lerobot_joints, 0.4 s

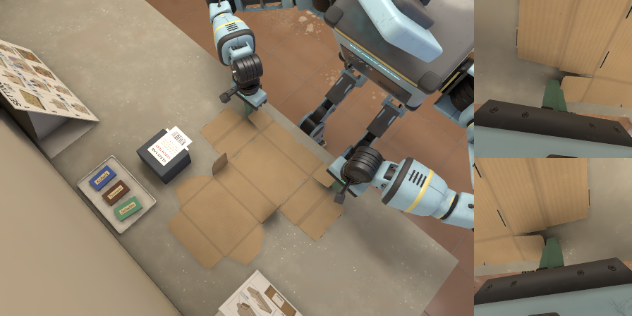R joints 98 57 -70 125 80 -91 66, 423 -227 19, 0 9 -100, -1 -100 -9, 0. L joints 122 43 -99 122 -94 78 -101, 425 146 20, -1 -9 -100, -1 -100 9, 0. Torso joints 323. Base. Camera 891 161 1039, -28 -27 -92, -70 71 1
{"right_j1.pos": 97.9, "right_j2.pos": 56.5, "right_j3.pos": -70.5, "right_j4.pos": 125.3, "right_j5.pos": 80.3, "right_j6.pos": -91.5, "right_j7.pos": 66.3, "right_grip.pos": 0, "left_j1.pos": 122.2, "left_j2.pos": 43.3, "left_j3.pos": -98.6, "left_j4.pos": 122.2, "left_j5.pos": -93.6, "left_j6.pos": 77.6, "left_j7.pos": -101.3, "left_grip.pos": 0, "t1.pos": 323.0, "forward.pos": 0.0, "left.pos": 0.0, "turn_left.pos": 0.0}

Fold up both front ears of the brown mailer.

{"right_j1.pos": 96.7, "right_j2.pos": 58.4, "right_j3.pos": -66.0, "right_j4.pos": 125.3, "right_j5.pos": 87.0, "right_j6.pos": -85.0, "right_j7.pos": 64.2, "right_grip.pos": 0, "left_j1.pos": 121.5, "left_j2.pos": 46.0, "left_j3.pos": -94.9, "left_j4.pos": 122.6, "left_j5.pos": -89.5, "left_j6.pos": 71.6, "left_j7.pos": -104.7, "left_grip.pos": 0, "t1.pos": 324.2, "forward.pos": 0.1, "left.pos": -0.1, "turn_left.pos": 0.0}
